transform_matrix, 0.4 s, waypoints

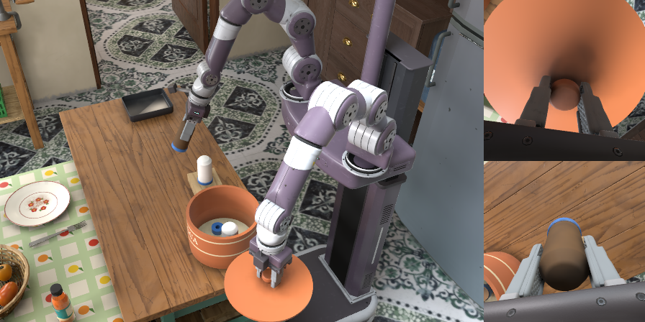R 446 -247 239, 38 -6 -92, -33 -94 -7, 49. L 446 360 216, -1 0 -100, -41 91 0, 35. Base. Camera 846 1042 1290, -32 -68 -66, -91 42 1
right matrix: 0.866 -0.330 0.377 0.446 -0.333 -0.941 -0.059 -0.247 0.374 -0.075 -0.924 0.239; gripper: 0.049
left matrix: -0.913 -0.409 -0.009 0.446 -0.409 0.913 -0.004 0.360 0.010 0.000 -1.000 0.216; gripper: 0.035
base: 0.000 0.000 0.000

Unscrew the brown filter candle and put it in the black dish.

right matrix: 0.598 -0.616 0.513 0.447 -0.554 -0.780 -0.291 -0.407 0.580 -0.110 -0.807 0.204; gripper: 0.039
left matrix: -0.913 -0.409 -0.010 0.445 -0.409 0.913 -0.004 0.359 0.011 0.000 -1.000 0.219; gripper: 0.000
